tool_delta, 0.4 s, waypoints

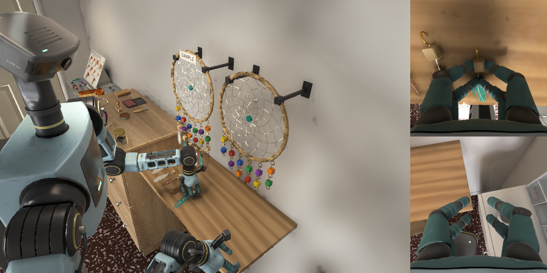R 63 712 421, 58 77 28, 43 0 -90, 29, tips 19 -22 131, 19 23 131, -19 22 131, -19 -22 131. L -74 858 840, -1 100 0, 62 0 -79, 12, tips 19 15 130, 19 -13 130, -19 -8 128, -19 6 128. Base. Camera 874, 0 54 84, 100 1 0

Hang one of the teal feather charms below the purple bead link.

R500500500500500500501i500500500m500500500r500500500 L503505482499506501488t500488495i500522489m500513494r500488494 B500500500
